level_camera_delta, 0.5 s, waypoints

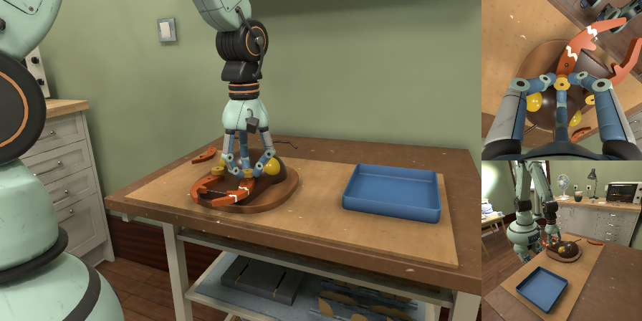R 2 250 653, 0 100 0, -93 0 38, 21, tips 0 -18 146, 16 10 146, -17 9 146. Base. Camera 331, -2 33 94, 100 5 0

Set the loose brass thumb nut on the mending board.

R499497500500396500485t500516493i481487489m521492489
